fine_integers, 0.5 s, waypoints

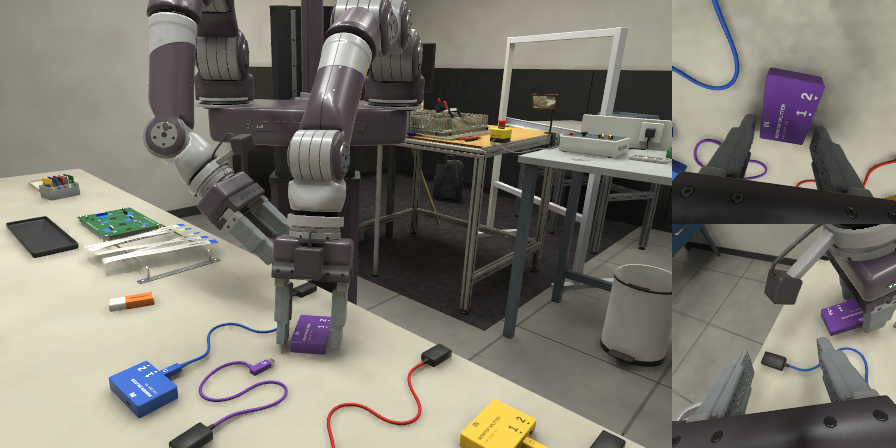R 495 -9 90, 17 74 -66, 97 -24 -2, 67. L 636 48 21, 26 -4 -97, 9 100 -1, 58. Camera 1164 95 344, -95 -3 -31, -3 100 1
49493,-867,8951,-19417,-15150,-8708,6733,63602,4847,2110,1338,28771,-355,5800

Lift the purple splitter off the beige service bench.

49483,-877,8949,-19413,-15150,-8706,6733,63641,4781,1891,1216,28748,-346,1800
